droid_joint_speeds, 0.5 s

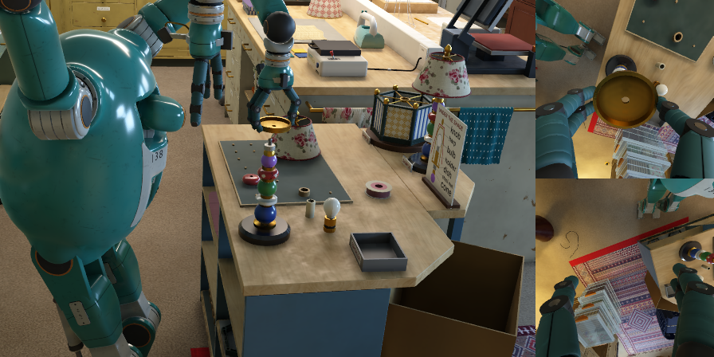R joints 14 147 13 103 -31 91 112, 308 -315 1248, 0 0 -100, 0 100 0, 126, tips 0 -75 146, 12 74 147, -12 74 147. L joints 131 60 -110 113 -60 68 101, 395 129 1061, 1 -1 -100, 81 58 0, 77, tips 0 49 145, 12 -45 146, -12 -45 146. Torso joints 483. Base. Camera 531 -1464 1651, -8 90 -42, 99 12 6

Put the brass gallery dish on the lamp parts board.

[0.00, 0.00, 0.00, 0.00, 0.00, 0.00, 0.00, 0.00, 0.000, 0.000, 0.000, 0.000, 0.000, 0.000, 0.000, 0.000, 0.000, -0.26, 0.41, -0.26, -0.03, -0.29, -0.12, -0.47, 0.51, 0.000, 0.000, 0.000, 0.000, 0.000, 0.000, 0.000, 0.000, 0.000, 0.000, 0.000, 0.000, 0.000]
